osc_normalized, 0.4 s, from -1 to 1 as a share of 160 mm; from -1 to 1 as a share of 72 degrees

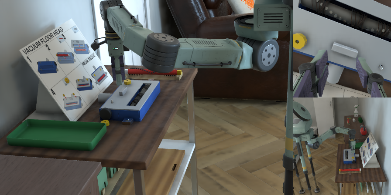R 703 -12 103, 0 0 -100, -34 94 0, 45. Base. Camera 123 1524 696, 28 -88 -38, -96 -27 -8

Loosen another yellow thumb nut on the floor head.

[0.003, -0.440, 0.001, 0.001, 0.000, -0.424, 0.24, 0.000, 0.000, 0.000]
